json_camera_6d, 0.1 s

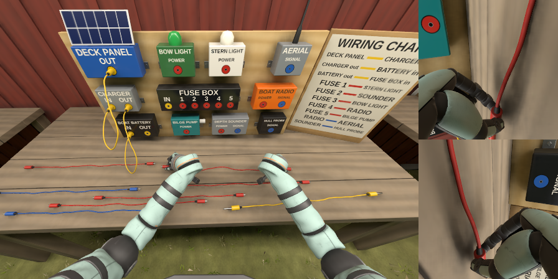R 328 124 651, 70 55 46, 7 -69 72, 3, tips 13 27 104, 14 49 105, 6 37 60. L -183 118 659, -71 52 48, 2 70 -72, 1, tips 12 -29 103, 16 -50 105, 5 -37 54. Base. Head 0 36. Camera 562, 0 -72 -70
{"right": {"position": [0.328, 0.124, 0.651], "rotation": [-0.709, 0.472, 0.524, 0.070, -0.692, 0.719], "gripper": 0.003, "thumb": [0.013, 0.027, 0.104], "index": [0.014, 0.049, 0.105], "middle": [0.006, 0.037, 0.060]}, "left": {"position": [-0.183, 0.118, 0.659], "rotation": [0.708, 0.493, 0.505, 0.024, 0.698, -0.715], "gripper": 0.001, "thumb": [0.012, -0.029, 0.103], "index": [0.016, -0.050, 0.105], "middle": [0.005, -0.037, 0.054]}, "base": [0.000, 0.000, 0.000], "head": [-0.002, 0.631]}

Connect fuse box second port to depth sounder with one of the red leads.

{"right": {"position": [0.321, 0.109, 0.637], "rotation": [-0.711, 0.511, 0.482, -0.010, -0.693, 0.721], "gripper": 0.000, "thumb": [0.014, 0.036, 0.101], "index": [0.015, 0.041, 0.103], "middle": [0.005, 0.037, 0.057]}, "left": {"position": [-0.177, 0.103, 0.644], "rotation": [0.711, 0.529, 0.463, -0.053, 0.697, -0.715], "gripper": 0.000, "thumb": [0.014, -0.035, 0.101], "index": [0.014, -0.044, 0.102], "middle": [0.005, -0.037, 0.053]}, "base": [0.000, 0.000, 0.000], "head": [-0.005, 0.628]}
